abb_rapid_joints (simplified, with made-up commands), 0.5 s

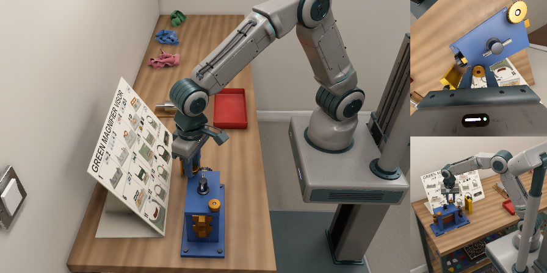R joints -25 26 9 95 -5 59 -119, 504 275 1033, 1 0 -100, 43 90 0, 28. Torso joints 526. Base. Camera 431 913 1684, 4 -76 -65, -100 -4 -2
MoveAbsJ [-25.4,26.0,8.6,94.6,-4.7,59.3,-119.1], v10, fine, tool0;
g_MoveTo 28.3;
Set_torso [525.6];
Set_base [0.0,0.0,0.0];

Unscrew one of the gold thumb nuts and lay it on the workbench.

MoveAbsJ [-26.2,24.2,7.0,94.2,-3.0,61.7,-120.5], v30, fine, tool0;
g_MoveTo 0.0;
Set_base [-0.2,0.0,0.0];
